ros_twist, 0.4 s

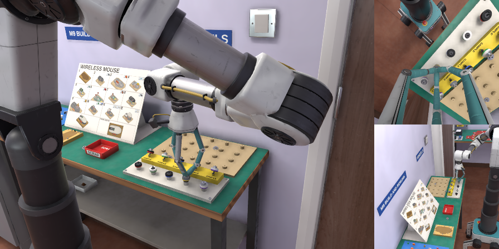R 338 -155 53, 0 0 -100, 96 26 0, 0, tips 0 -4 198, 6 4 199, -6 4 199. Camera -268 -622 545, 73 55 -40, 58 -81 -5

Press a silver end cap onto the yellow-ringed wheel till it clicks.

twist: {linear: {x: -0.002, y: 0.001, z: -0.011}, angular: {x: 0.00, y: 0.00, z: 0.00}}
gripper: {position: 0.058}
thumb: {thumb_x: 0.000, thumb_y: 0.000, thumb_z: 0.000}
index: {index_x: 0.000, index_y: 0.000, index_z: 0.000}
middle: {middle_x: 0.000, middle_y: 0.000, middle_z: 0.000}
